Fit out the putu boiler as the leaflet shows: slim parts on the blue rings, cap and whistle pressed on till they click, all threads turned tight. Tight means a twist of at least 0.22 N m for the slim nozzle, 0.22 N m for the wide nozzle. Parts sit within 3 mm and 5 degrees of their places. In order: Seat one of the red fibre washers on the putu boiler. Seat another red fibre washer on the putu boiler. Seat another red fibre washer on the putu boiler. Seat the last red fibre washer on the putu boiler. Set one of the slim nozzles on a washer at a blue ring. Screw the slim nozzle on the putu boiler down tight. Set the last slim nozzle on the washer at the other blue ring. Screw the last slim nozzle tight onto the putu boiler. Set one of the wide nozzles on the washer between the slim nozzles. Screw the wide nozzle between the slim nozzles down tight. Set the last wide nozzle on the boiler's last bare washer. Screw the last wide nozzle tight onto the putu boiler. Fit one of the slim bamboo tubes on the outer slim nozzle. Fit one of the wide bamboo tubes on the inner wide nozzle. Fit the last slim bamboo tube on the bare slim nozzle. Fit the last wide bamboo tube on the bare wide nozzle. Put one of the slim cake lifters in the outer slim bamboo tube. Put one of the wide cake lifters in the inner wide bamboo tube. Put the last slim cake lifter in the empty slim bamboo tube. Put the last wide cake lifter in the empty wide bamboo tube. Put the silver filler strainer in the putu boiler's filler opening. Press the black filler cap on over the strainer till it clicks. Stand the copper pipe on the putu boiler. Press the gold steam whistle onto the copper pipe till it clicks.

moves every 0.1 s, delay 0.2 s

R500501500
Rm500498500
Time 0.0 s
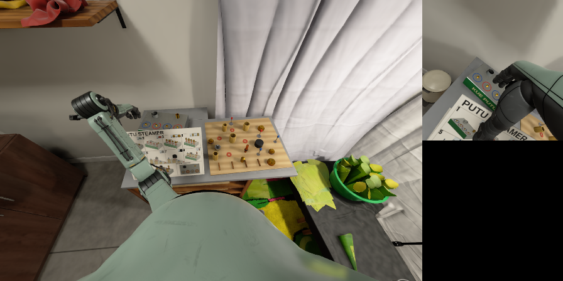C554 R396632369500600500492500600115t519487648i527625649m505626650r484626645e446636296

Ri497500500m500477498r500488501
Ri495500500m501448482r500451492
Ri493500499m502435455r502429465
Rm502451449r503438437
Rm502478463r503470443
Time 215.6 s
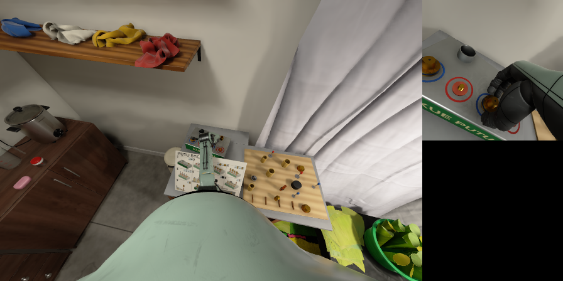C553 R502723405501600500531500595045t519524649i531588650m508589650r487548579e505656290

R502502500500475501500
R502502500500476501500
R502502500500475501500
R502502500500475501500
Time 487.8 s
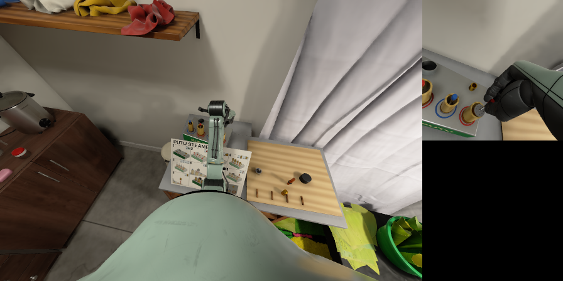C554 R519660397500600500552500586001t520545648i531563650m508567650r487552567e509651298

R501503504
R501504504t499508497
R501505502
R501506501
R501507501
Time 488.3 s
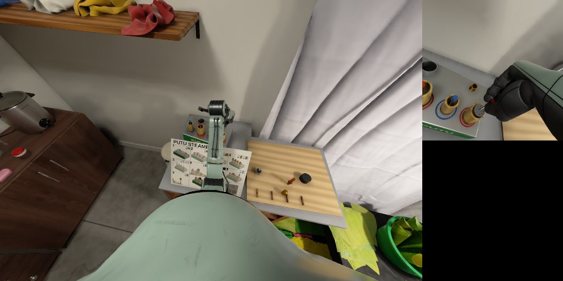C554 R519661398499600500552500586001t520545648i531563650m508567650r487552567e509651298

R501510501
R501514500
R501516500
R501516500
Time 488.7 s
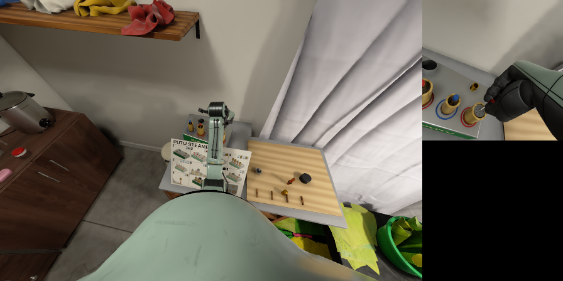C554 R518664398500600500552500586001t519545648i531563650m508567650r487552567e509652296

R501516500
R502515501
R502512501
R501508500
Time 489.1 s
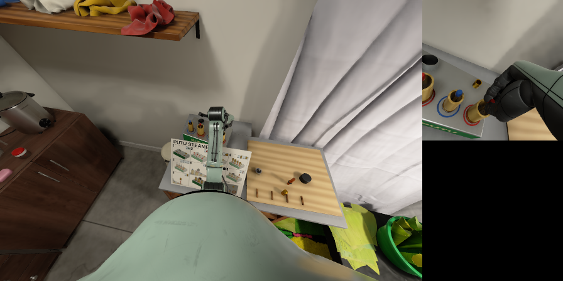C554 R518670398499600500552500586001t519545648i531563650m508567650r487552567e509654294

hold
hold
hold
hold
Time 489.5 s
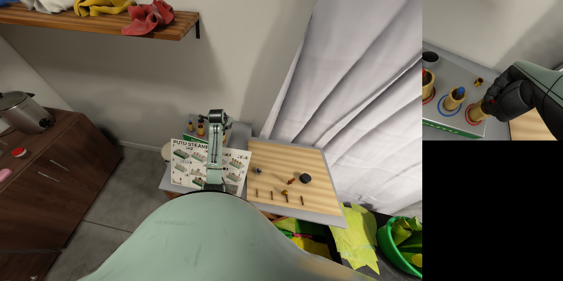C553 R518673398500600501552500586001t519545648i531563650m508567650r487552567e509654293

Rt499504499i500499500m500497499
R502502501499499500500t501500500i500500501m500499500
Rt500499500i500501500m500501500
R501502500500499500500
R501502500500498500500t499499500i500504500m500502500
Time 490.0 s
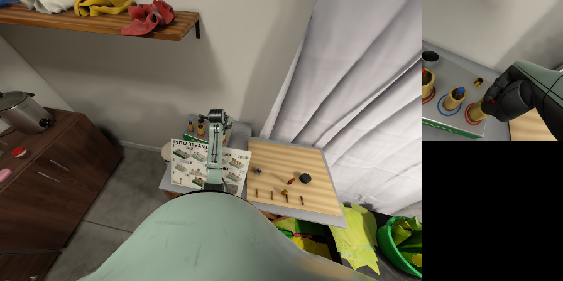C553 R519673399500600500551500586003t520543648i531563651m508567650r487552567e509654294

Ri500502500
R502495501t500495500i500506500m500505500r500500501
R503489500t500491500i500512500m500510500r500498505
R508485498500499500500t500491500i500512500r500499506
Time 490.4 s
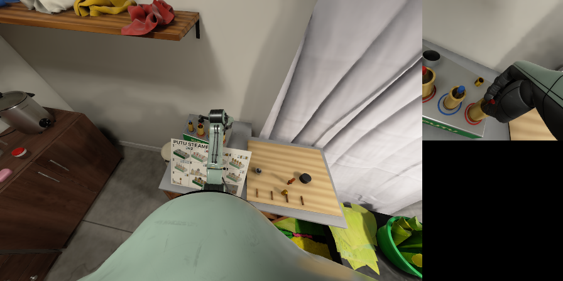C554 R519672398500600500550500587008t519541649i531566651m508570650r487552567e509654294

R515485496t500495500i500508499m500505500r500499506
R526491493500498500500t500499500r500499506
R535500489500497500500t500501500r500498505
R543506485500497500500r500498505
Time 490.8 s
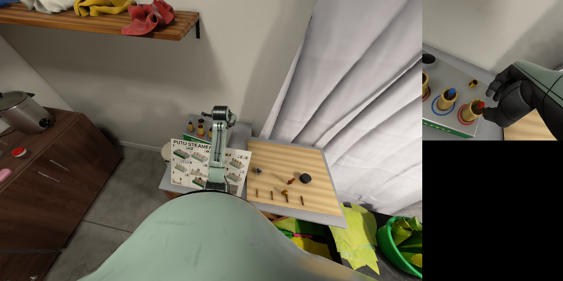C554 R525666396500600500548500588025t519534648i531578650m508578650r487550575e512653294

R547509482499496500500
R547510478499495500500
R545510475500495500500
R542511470500496500500
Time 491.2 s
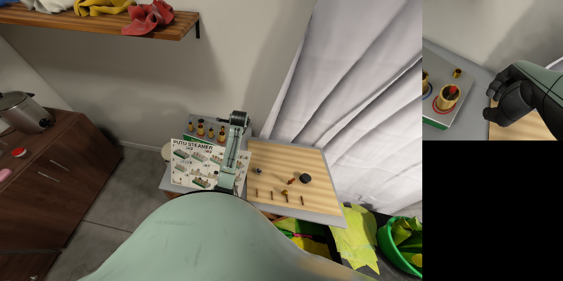C554 R542668390500600500543500590025t519534648i531578650m508578650r487548579e518655290

R540511467500496500500
R536513464500496500500
R533516462499496500500
R528521462499496500500
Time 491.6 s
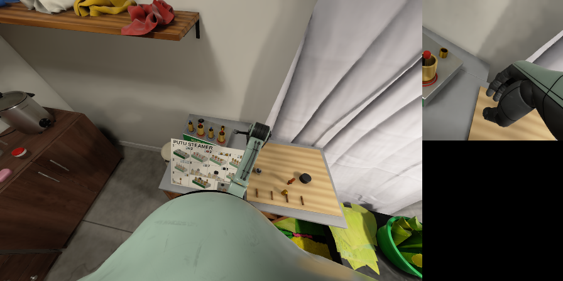C554 R562673373500600501536499593025t519534648i531578650m508578650r487548579e525659278

R524527463499496500500
R519533467500497500500
R516537472500498500500
R512535477499498500500
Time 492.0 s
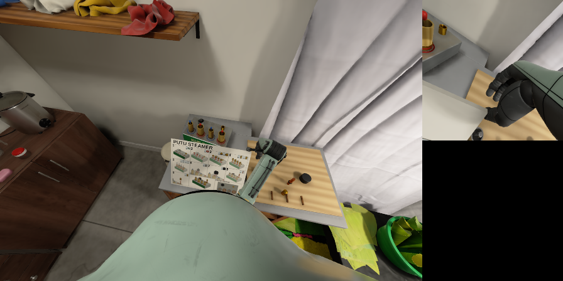C553 R572684357499600501530500595025t519534648i531578650m508578650r487548579e524663266

R509529482
R507521488
R505515492
R503508497
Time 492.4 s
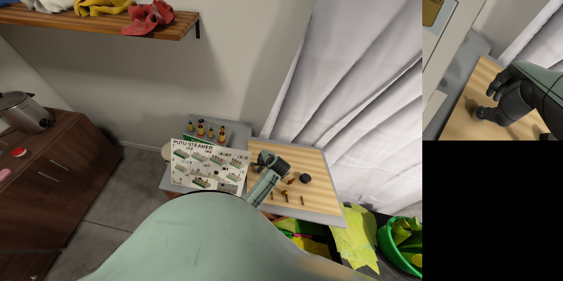C554 R576696349499600500529500596024t519534648i531578650m508578650r487548579e521665259

R502503500
hold
hold
R502507500500499499500
R502512500
